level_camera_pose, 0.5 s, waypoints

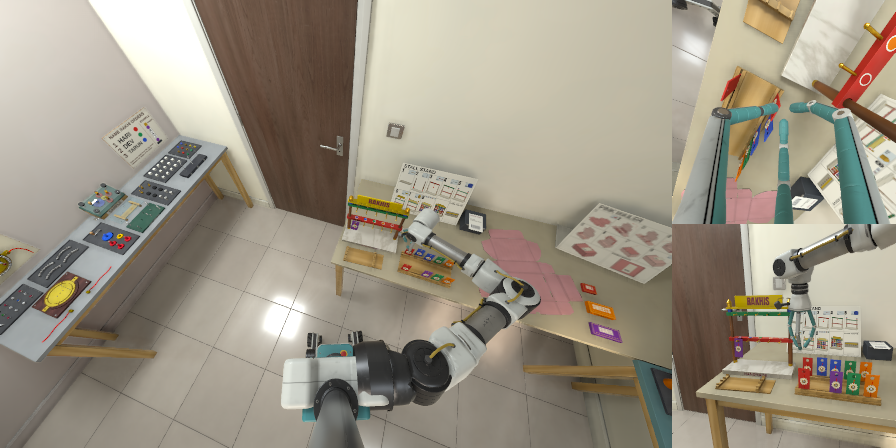R 373 1045 530, 5 99 15, 33 -16 93, 21, tips 0 -17 200, 15 8 200, -14 8 200. Base. Camera 1197, 0 85 53, 100 1 0
R593761382505599515533484593021t500500500i500500500m500500500 B500500500

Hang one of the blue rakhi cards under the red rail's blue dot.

R617767379501600504535496593021t500499500
